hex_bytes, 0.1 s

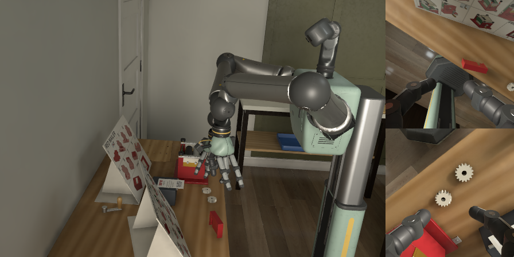R 131 771 1568, 1 100 1, -55 1 -84, 48, tips 0 -33 145, 23 101 131, 0 32 147, -23 102 129. L 117 601 1173, 1 100 0, -47 0 88, 34, tips 0 27 145, 23 -103 129, 0 -25 147, -23 -103 129. Base. Camera 909, 2 35 94, 100 -6 0

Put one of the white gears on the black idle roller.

8588728ED8008008009F5800800800800800800800800800800800800800800800800800800BC5800800800800800800800800800800800800800800800
